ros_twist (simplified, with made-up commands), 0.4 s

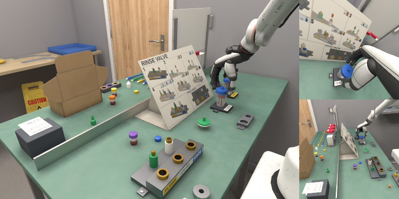R 438 -408 102, -1 0 -100, 86 -51 -1, 68, tips 21 22 177, 34 111 178, 9 111 178, -14 57 93, -30 55 84. Base. Camera 129 447 452, 60 -68 -42, -76 -65 -3

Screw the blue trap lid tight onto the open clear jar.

twist: {linear: {x: -0.001, y: -0.001, z: 0.000}, angular: {x: 0.00, y: 0.00, z: -0.08}}
gripper: {position: 0.055}
thumb: {thumb_x: 0.000, thumb_y: 0.013, thumb_z: 0.000}
index: {index_x: -0.003, index_y: -0.007, index_z: 0.000}
middle: {middle_x: 0.000, middle_y: -0.005, middle_z: 0.000}
ring: {ring_x: 0.000, ring_y: 0.000, ring_z: 0.000}
little: {little_x: 0.000, little_y: 0.000, little_z: 0.000}
cmd_vel: {linear: {x: 0.000, y: 0.000}, angular: {z: 0.000}}
